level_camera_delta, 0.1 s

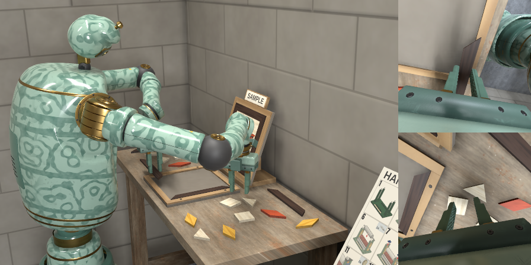R 109 662 1511, -1 100 0, 92 1 -38, 38. L -179 654 1691, 0 100 0, -92 0 -39, 24. Base. Camera 1512, -1 30 96, 100 3 0

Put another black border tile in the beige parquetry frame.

R538500490500480499500 L515499465500500500476 B500500500
